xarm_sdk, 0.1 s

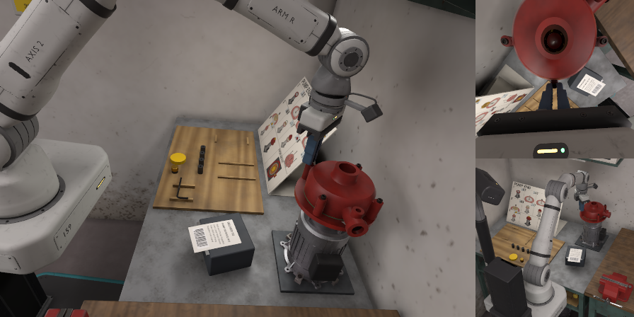R 668 99 291, 0 0 -100, -57 -82 0, 8. Base. Camera 507 -429 637, 1 82 -58, 99 7 11
arm.set_servo_cartesian([667.9, 98.8, 290.6, 179.8, -0.1, -34.8])
arm.set_gripper_position(61)
base.move(0.0, 0.0, 0.0)

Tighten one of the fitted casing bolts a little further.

arm.set_servo_cartesian([669.5, 101.3, 290.4, 179.8, -0.1, -62.3])
arm.set_gripper_position(183)
